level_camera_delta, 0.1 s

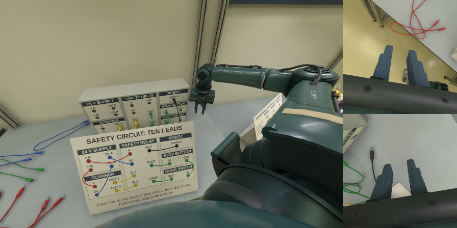R 147 405 506, 3 100 5, 96 -2 -28, 25. L -509 217 -133, -31 89 34, 75 0 66, 25. Base. Head -41 40. Camera 585, 0 64 77, 100 0 0

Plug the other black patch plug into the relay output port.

R449537500522519492500 L500500500 B500500500
